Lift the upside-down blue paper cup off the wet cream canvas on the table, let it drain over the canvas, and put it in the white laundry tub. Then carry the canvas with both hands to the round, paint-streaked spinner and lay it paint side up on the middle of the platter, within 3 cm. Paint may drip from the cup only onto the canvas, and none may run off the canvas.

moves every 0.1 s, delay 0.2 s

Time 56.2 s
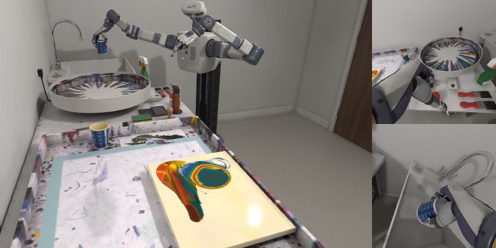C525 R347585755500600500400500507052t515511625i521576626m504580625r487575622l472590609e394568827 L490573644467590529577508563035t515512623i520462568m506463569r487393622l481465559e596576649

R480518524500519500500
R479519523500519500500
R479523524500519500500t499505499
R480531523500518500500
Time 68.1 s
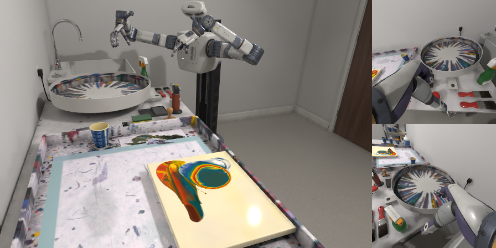C525 R398573710534590472450492414094t515488623i521600626m504595626r488607622l472593608e391570818 L491573644467590529577508563035t515512623i520462568m506463569r487393622l481465559e596576649

Ri502481501m500482497l498483503
Ri500481500m501483496l501484501
Ri499482498m502484495l504485500
Ri498482497m501484494l505485499
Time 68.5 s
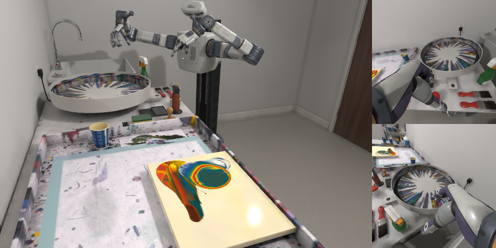C525 R398573710534590472450492414070t515488623i524573629m503572623r488607622l468572612e391570818 L491573644467590529577508563035t515512623i520462568m506463569r487393622l481465559e596576649

Ri498484496m501485492l506486497
Ri498486495m500486491l506486496
Rm500487490l506486495
Ri499494497m500488490l505487494
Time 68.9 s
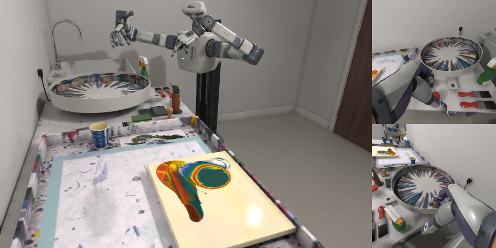C525 R398573710534590472450492414047t515488623i521549624m505550612r488607622l477550609e391570818 L491573644467590529577508563035t515512623i520462568m506463569r487393622l481465559e596576649

Ri499495497m500489489l504489494
R499500500i500496497m500490489l502493495 L499500500 B501500500
Ri500497497m501491488l502495496 B502502499
Ri500497497m501492488l501497496 B503506498
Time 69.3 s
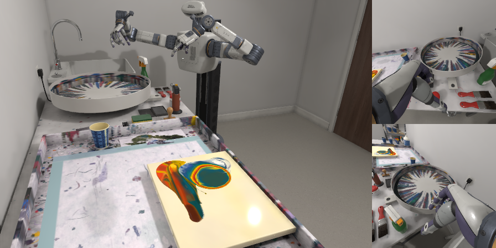C525 R398573710534590472450492414037t515488623i520543620m505537600r488607622l481538602e391570818 L491573644467590529577508563035t515512623i520462568m506463569r487393622l481465559e596576649

Ri499496496m500494488l501497496 B506510497
Ri499496496m500497491l501498497 B508513497
Ri500497496m500500493l501498496 B509516496
R500500499i500497496m500502495l501498496 B511519494
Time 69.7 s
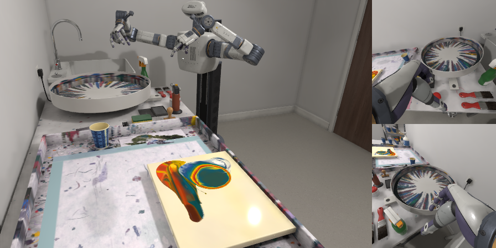C525 R399573706534590472450492414031t515488623i520539615m505529585r488607622l483534597e393570815 L491573640467590529578508563035t515512623i520462568m506463569r487393622l481465559e596576645

Ri500497496m500502495l501498496 B513522493
Ri500497495m500502495l501498496 B514525493
Ri499497495m500502495l500498496 B516529492
Ri499498496m500503496l500499496 B518532491
